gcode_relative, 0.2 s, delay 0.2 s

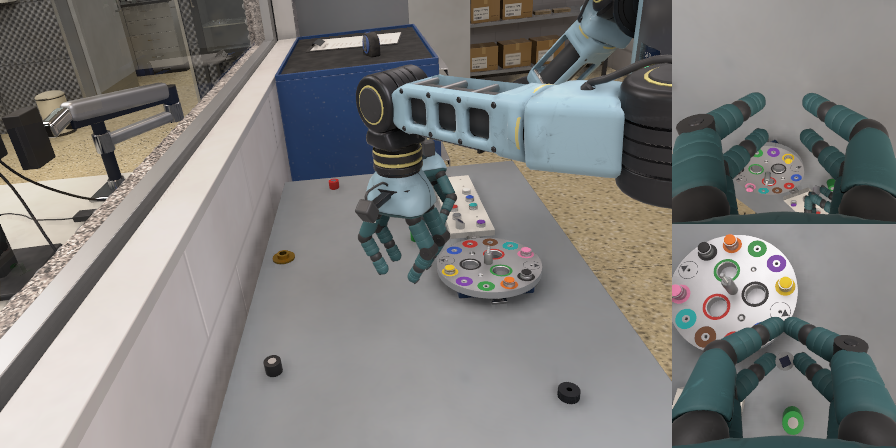R 438 -78 75, -12 63 -77, 98 18 0, 0, tips 19 -7 130, 19 7 130, -19 16 131, -19 -14 131. L 507 153 145, 0 1 -100, 84 -54 0, 30, tips 18 23 131, 19 -23 131, -19 -22 131, -19 23 131. Base. Camera 540 767 531, 7 -88 -46, -99 -2 -11

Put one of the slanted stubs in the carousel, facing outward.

T1 G91 G1 X-3.6 Y10.8 Z-1.8 A0.0 B0.1 C8.4 S0.0
T2 G91 G1 X0.0 Y0.0 Z0.0 A0.0 B0.0 C0.0 S29.6
